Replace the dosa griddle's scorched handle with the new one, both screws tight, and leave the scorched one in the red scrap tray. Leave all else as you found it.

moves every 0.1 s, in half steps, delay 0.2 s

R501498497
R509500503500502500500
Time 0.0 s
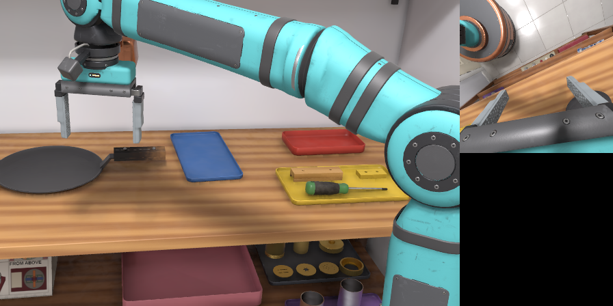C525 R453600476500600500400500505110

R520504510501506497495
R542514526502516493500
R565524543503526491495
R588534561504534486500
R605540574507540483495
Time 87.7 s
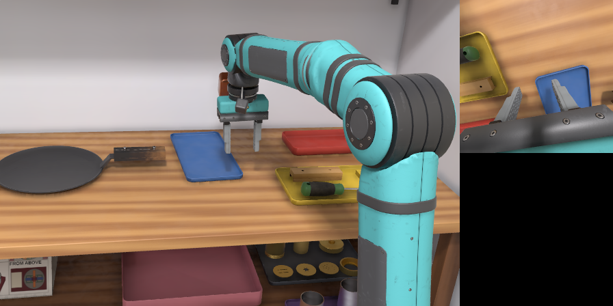C525 R509640563497600500407497465057

R342490532522378560500
R344488532529382562500
R350488531537390559500
R364488529538402557500
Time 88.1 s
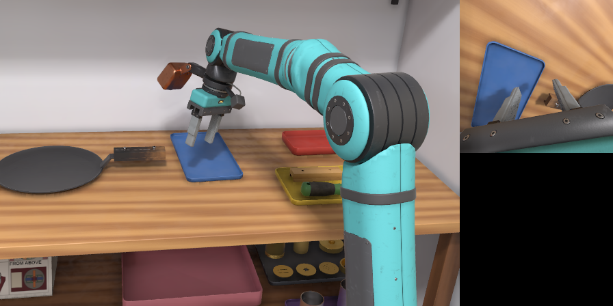C525 R480639569465594493464480409060

R394490523535426547500
R425490515527448535500
R458494508516472522500
R480496503508486510500
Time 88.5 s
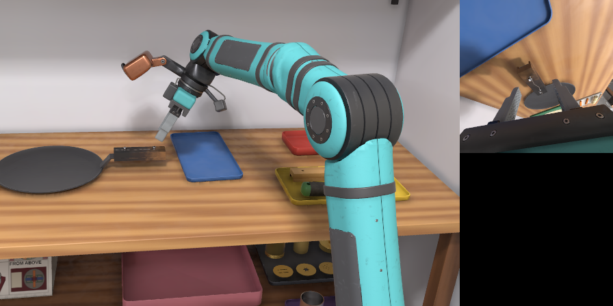C525 R462637573445583489513496401060

hold
hold
hold
hold
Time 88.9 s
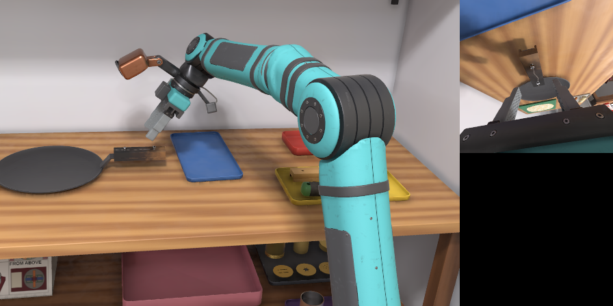C525 R459637574443581489519500402060

R495508497500500506497
R485524494499500511500
R472548493497500516495
R465566491496500518500
R470568493
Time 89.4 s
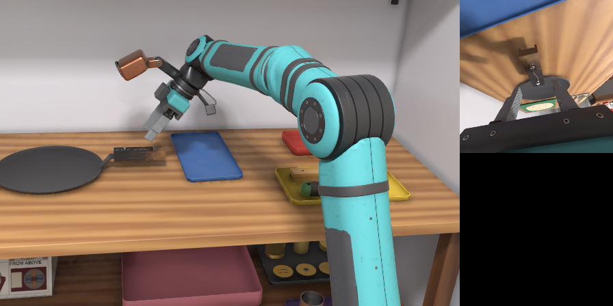C525 R457640573440579488520500402052

R479556494
R490532495
R497514497
hold
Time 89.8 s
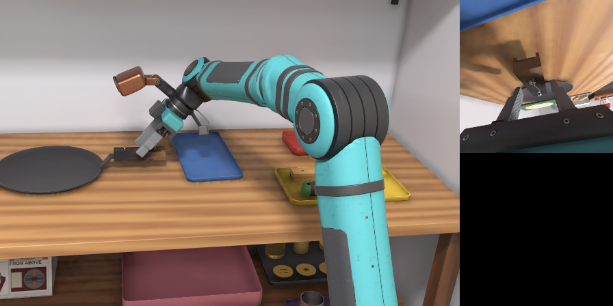C525 R452651572435574487519500402052

hold
R501498497501500502460
R501498497501500502460
R501496497500500500462
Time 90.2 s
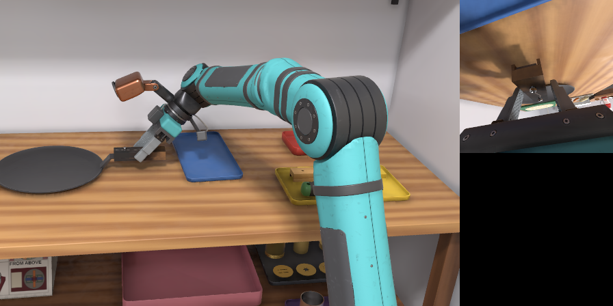C525 R452651572434574487519500402038

hold
hold
R502492499
R502486499
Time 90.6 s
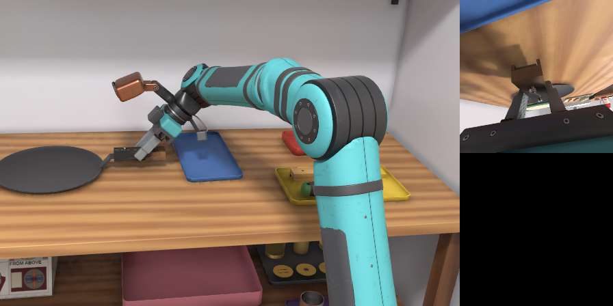C525 R452651572434574487519500402033

R502476499
R501468497
R503464497
R503468497
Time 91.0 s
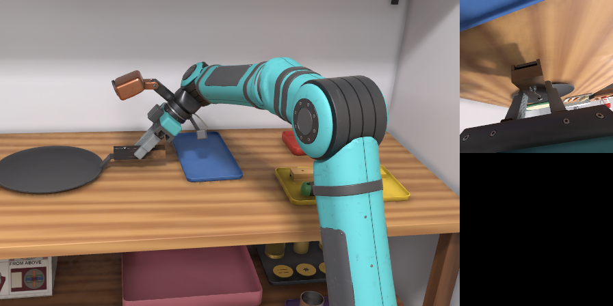C525 R452649572434574487519500402033

R501476497
R502486499
hold
hold
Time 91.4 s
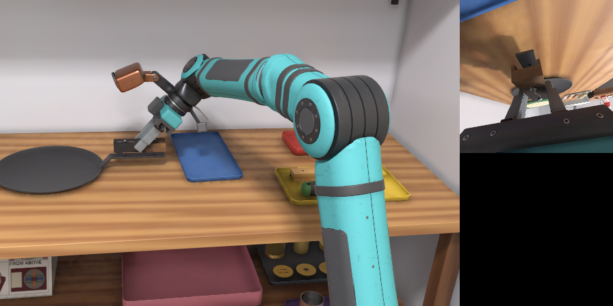C525 R452645572435574487519500402033

R501496497
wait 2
R514490504501502502500
R531482511
R563470523500504500500
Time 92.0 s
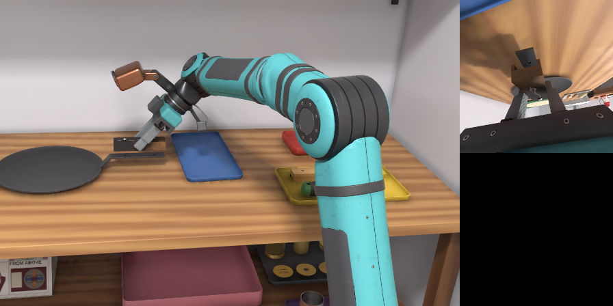C525 R452645573434574487519500402033

R592464534500504500500
R618464545500506500500
R636472551500506500500
R643482555500508500500
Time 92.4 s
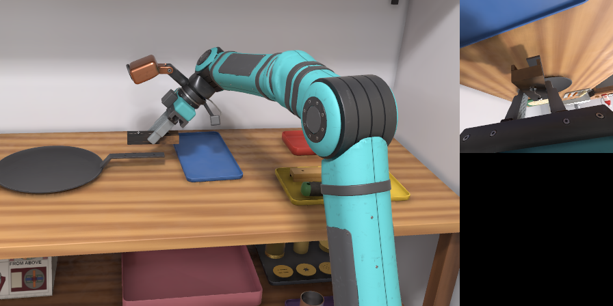C525 R467640579434574489516500401033

R646490558499508498500
R648494558501508497500
R648496558501506497500
R648498558502506499500
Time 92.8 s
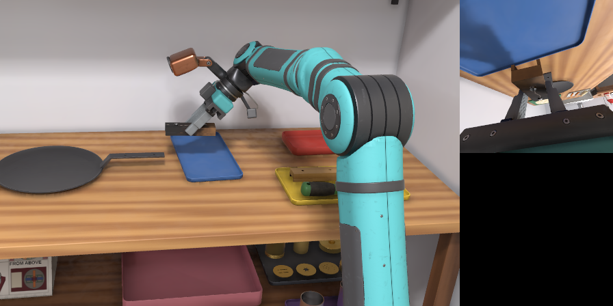C525 R491638588433574492512500401033

R648498558500508500500
R648500558500508500500
R648498558500508500500
R648496558500506500500
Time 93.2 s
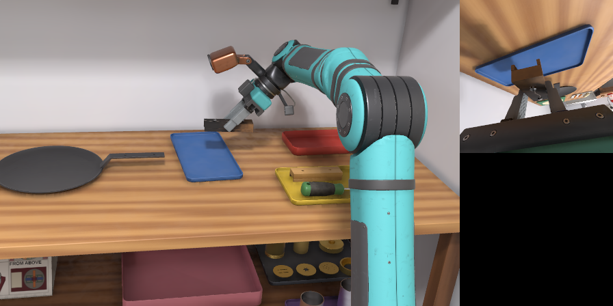C525 R514639598433574494508500400033

R648498558500508500500
R646498558
R646498558500508500500
R646500558500508500500
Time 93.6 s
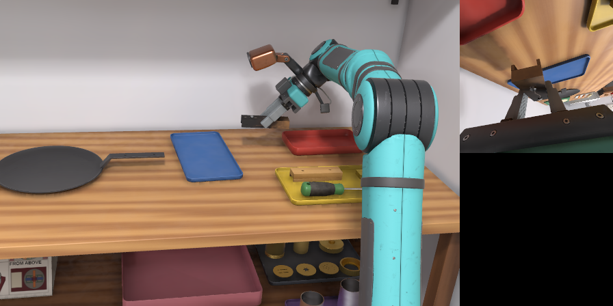C525 R535639606433574497505500400033

R646504558500508500500
R639516555500506500500
R626528548500506500500
R597532537
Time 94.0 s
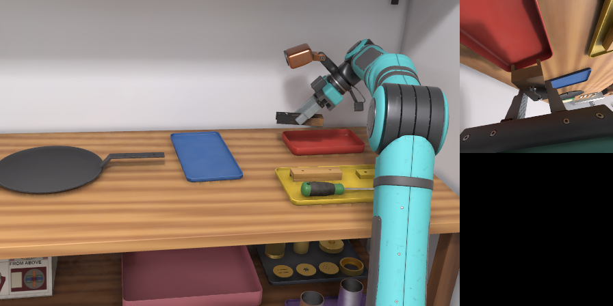C525 R559639616432574499501500400033

R568526526
R536516513501502497500
hold
hold
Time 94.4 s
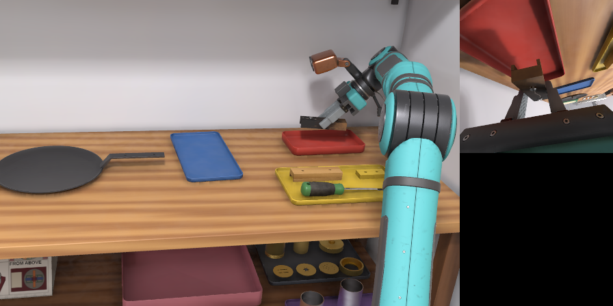C525 R572644621432574500499500400033

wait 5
R497496499
hold
hold
R497510499
R500524500
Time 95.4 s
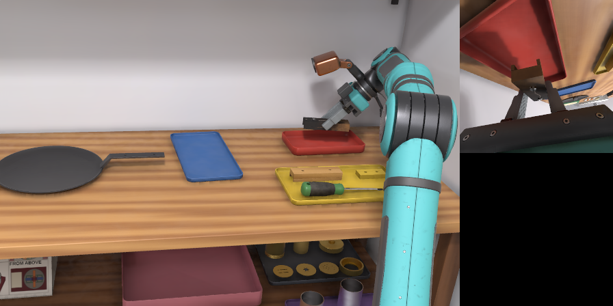C525 R573645622433574501499500400033

R500546500
R500558500
R499558498
R499548498
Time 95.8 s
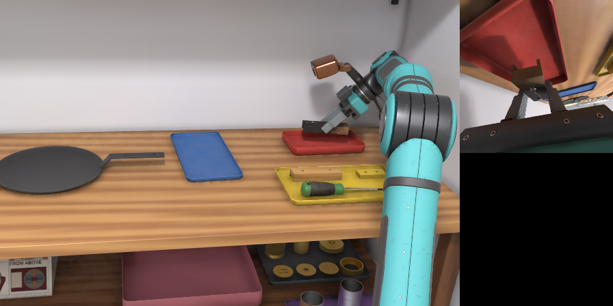C525 R573649622433574501498500400033

R499528498500502500500
R499514498500502500517
hold
R499498498500500500500
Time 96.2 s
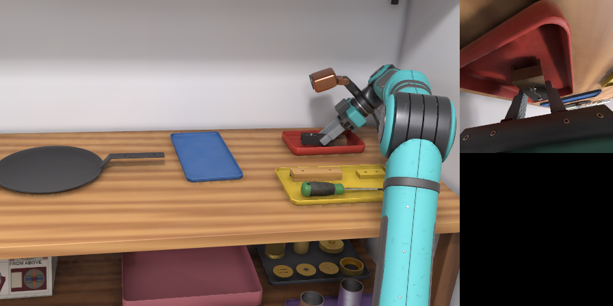C525 R573657622433574501498500400037

hold
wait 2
R499486498
R498470494
R495448474499496498500
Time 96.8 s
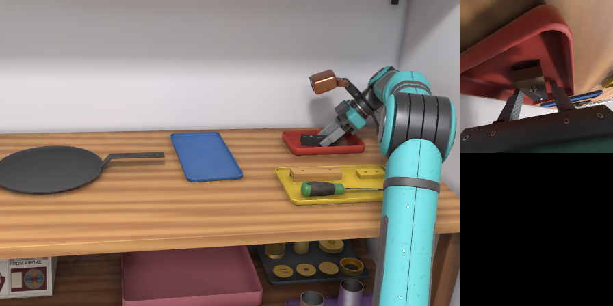C525 R573658622433574501498500400050

R494432449501494496500
R491428417503490495500
R489430392502488493500
R487444374501484491500
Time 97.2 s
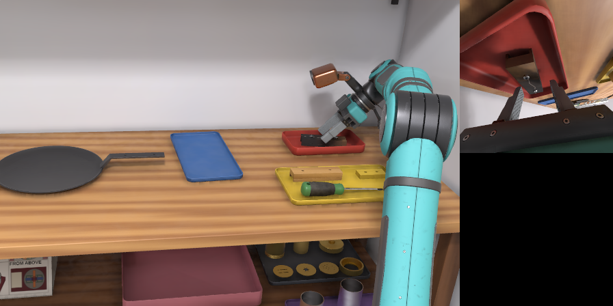C525 R572650618434575500500500400050

R486456365501484491500
R484474360499484492500
R486486357499484492507
R486500363499484492500
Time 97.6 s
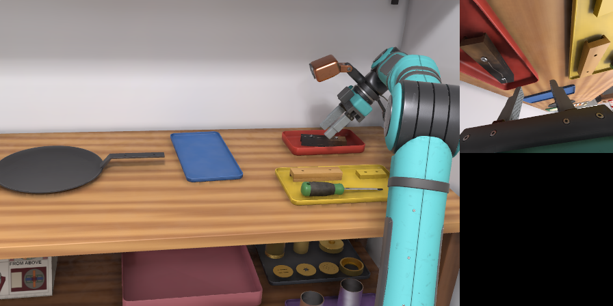C525 R570641598437578496508501400050

R488510377500486494512
R491516404501488496500
R494516432499492496500
R495510461
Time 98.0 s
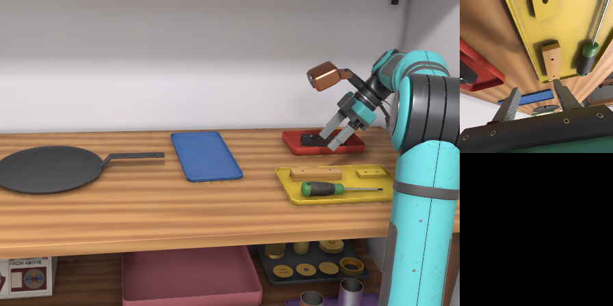C525 R568642575441580491517501401062

hold
hold
hold
hold
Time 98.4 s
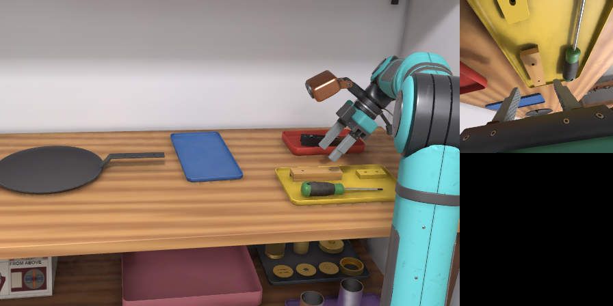C525 R567644571442581489519500402062

R492508496499500504496
R484524495499500509490
R470548493499500515500
R463566491498500518500
R467566490
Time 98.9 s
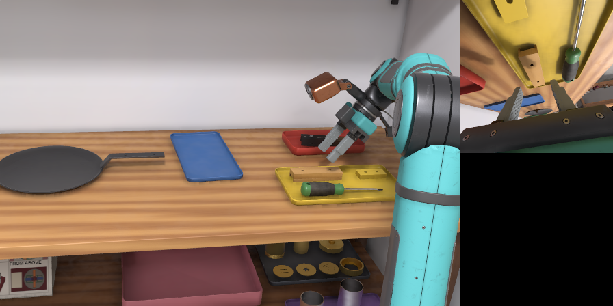C525 R566646570440579489519500402052

R477556493
R487534494
hold
hold
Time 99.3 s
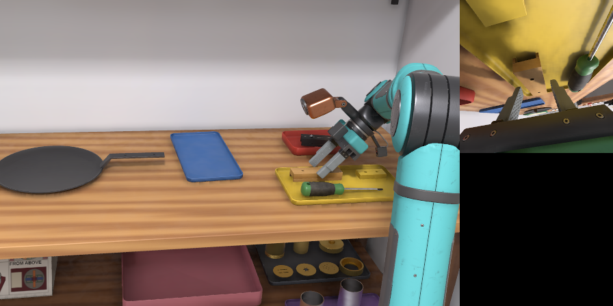C525 R561656569434575488519500402052

hold
R498498501500500500460
R498496501500500500460
R499496498500500500460
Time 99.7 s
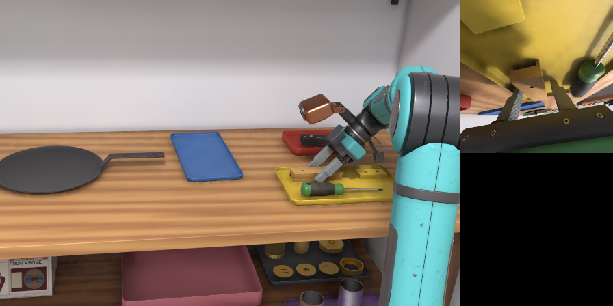C525 R561658569434574488519500402052

R499496498500500500466
hold
R499498498
hold
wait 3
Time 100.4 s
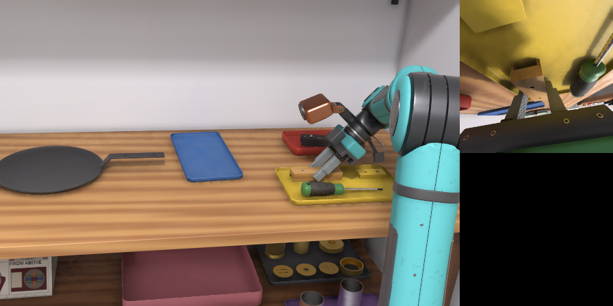C525 R560658569434574488519500402033

R499482498
R494466500
R466444501
R434430503
R398426505
R374430509
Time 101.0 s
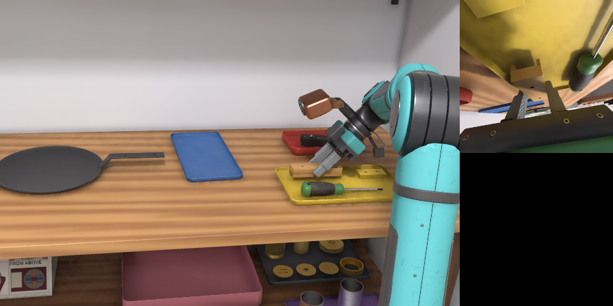C525 R558652569434575488519500402033

R358442510
R351452510
R347466509
R345478510
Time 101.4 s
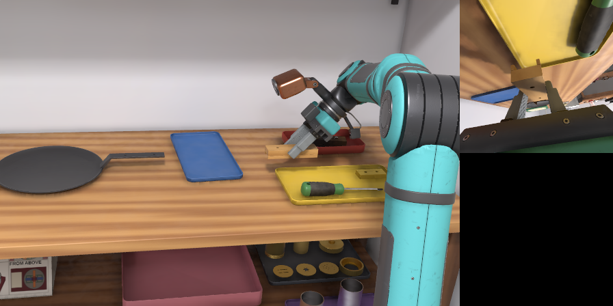C525 R535641571435575487519500402033

R343488511
R343494511
R343496511
R343496511
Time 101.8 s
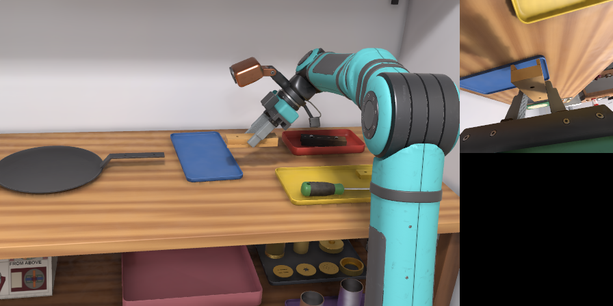C525 R510638573435575487519500402033

R343496511
R343498511
R341498511
R343502511
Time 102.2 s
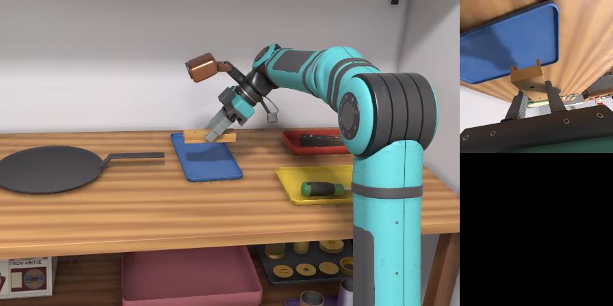C525 R484638575435575487519500402033

R351514510
R366524509
R395528508
R428524505
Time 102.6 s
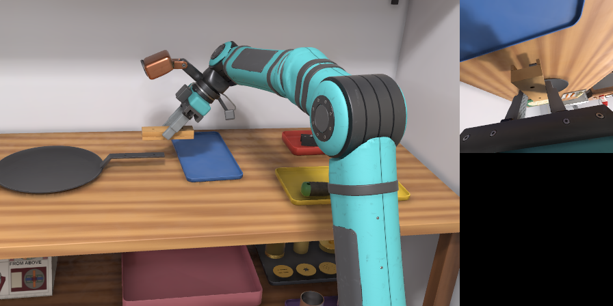C525 R460640577435575487519500402033

R461514503501500502500
R483506499
hold
hold
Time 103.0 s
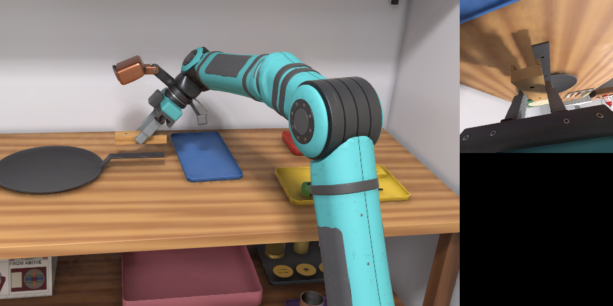C525 R451644578435575487519500402033

hold
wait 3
R506496498
hold
hold
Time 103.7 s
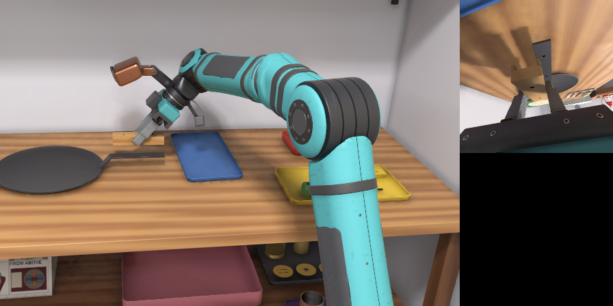C525 R450644578434574487519500402033

hold
hold
R504500486
R506506475
R510516467
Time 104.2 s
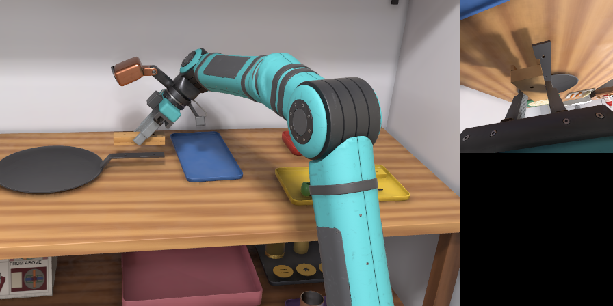C525 R451644578434574487519500402033

R509526465501498502500
R508528474
R506526485
R503522495
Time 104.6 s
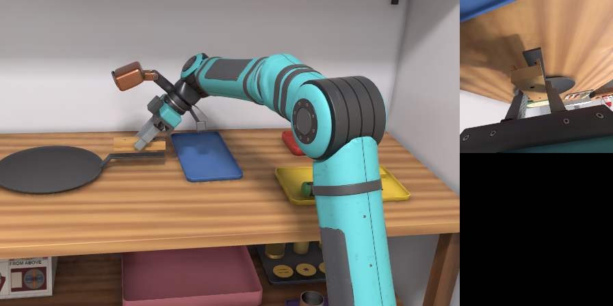C525 R452648573434574487519500402033

R501518497
hold
hold
hold
